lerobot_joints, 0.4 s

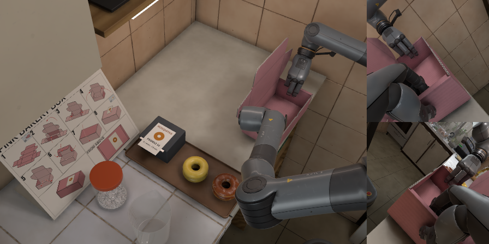R joints 34 25 -17 66 75 -94 -97, 569 -179 959, 5 11 -99, -38 92 8, 3, tips 19 39 121, 25 60 124, 6 57 123, -14 43 56. L joints 42 53 -70 105 72 -33 -25, 511 57 961, 8 -7 -99, -23 97 -8, 4, tips 17 -38 122, 24 -57 123, 6 -58 122, -14 -43 56. Torso joints 850. Base. Camera 86 783 1995, 48 -41 -78, -65 -76 1
{"right_j1.pos": 33.8, "right_j2.pos": 24.6, "right_j3.pos": -17.2, "right_j4.pos": 66.5, "right_j5.pos": 74.5, "right_j6.pos": -94.1, "right_j7.pos": -96.6, "right_grip.pos": 3, "right_thumb_x.pos": 18.7, "right_thumb_y.pos": 38.7, "right_thumb_z.pos": 121.1, "right_index_x.pos": 24.7, "right_index_y.pos": 59.7, "right_index_z.pos": 123.9, "right_middle_x.pos": 5.6, "right_middle_y.pos": 57.1, "right_middle_z.pos": 122.6, "right_ring_x.pos": -13.6, "right_ring_y.pos": 43.2, "right_ring_z.pos": 56.1, "left_j1.pos": 42.2, "left_j2.pos": 53.1, "left_j3.pos": -70.2, "left_j4.pos": 105.3, "left_j5.pos": 72.3, "left_j6.pos": -33.0, "left_j7.pos": -24.7, "left_grip.pos": 4, "left_thumb_x.pos": 16.7, "left_thumb_y.pos": -37.6, "left_thumb_z.pos": 121.8, "left_index_x.pos": 24.5, "left_index_y.pos": -57.5, "left_index_z.pos": 123.4, "left_middle_x.pos": 5.6, "left_middle_y.pos": -58.1, "left_middle_z.pos": 122.5, "left_ring_x.pos": -13.6, "left_ring_y.pos": -42.8, "left_ring_z.pos": 56.0, "t1.pos": 849.9, "forward.pos": 0.0, "left.pos": 0.0, "turn_left.pos": 0.0}

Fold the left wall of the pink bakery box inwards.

{"right_j1.pos": 37.3, "right_j2.pos": 19.9, "right_j3.pos": -19.2, "right_j4.pos": 63.0, "right_j5.pos": 72.1, "right_j6.pos": -89.6, "right_j7.pos": -92.2, "right_grip.pos": 0, "right_thumb_x.pos": 20.8, "right_thumb_y.pos": 61.8, "right_thumb_z.pos": 110.2, "right_index_x.pos": 23.6, "right_index_y.pos": 44.3, "right_index_z.pos": 117.9, "right_middle_x.pos": 5.6, "right_middle_y.pos": 47.8, "right_middle_z.pos": 118.4, "right_ring_x.pos": -13.5, "right_ring_y.pos": 43.2, "right_ring_z.pos": 56.0, "left_j1.pos": 44.1, "left_j2.pos": 54.5, "left_j3.pos": -66.1, "left_j4.pos": 96.3, "left_j5.pos": 93.8, "left_j6.pos": -37.7, "left_j7.pos": -47.9, "left_grip.pos": 0, "left_thumb_x.pos": 20.8, "left_thumb_y.pos": -63.0, "left_thumb_z.pos": 110.4, "left_index_x.pos": 23.5, "left_index_y.pos": -45.0, "left_index_z.pos": 118.4, "left_middle_x.pos": 5.6, "left_middle_y.pos": -45.7, "left_middle_z.pos": 116.3, "left_ring_x.pos": -13.6, "left_ring_y.pos": -42.9, "left_ring_z.pos": 56.0, "t1.pos": 850.0, "forward.pos": 0.1, "left.pos": 0.0, "turn_left.pos": 0.0}
